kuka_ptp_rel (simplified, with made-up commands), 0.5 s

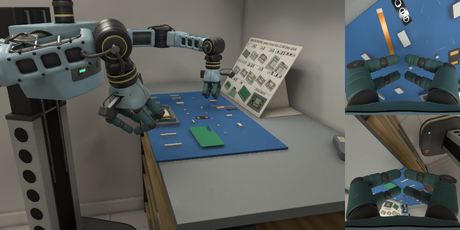R joints 78 85 -66 112 108 -88 -140, 418 -320 139, 7 33 -94, -98 19 0, 4, tips 19 -10 109, 19 10 109, -19 9 109, -19 -10 109. L joints 87 54 -91 92 -91 87 -57, 512 279 41, -1 -1 -100, -7 -100 1, 7, tips 19 12 109, 19 -12 109, -19 -11 109, -19 11 109. Torso joints 650. Base. Camera 651 -918 401, -23 91 -33, 97 24 -1

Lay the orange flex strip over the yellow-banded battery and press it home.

R: PTP_REL {A1 0.01, A2 0.07, A3 0.01, A4 0.08, A5 0.02, A6 0.01, A7 0.01}
R: GRIP(3.9)
L: PTP_REL {A1 -1.34, A2 -2.88, A3 0.07, A4 -10.37, A5 -0.10, A6 -1.38, A7 1.71}
L: GRIP(7.5)
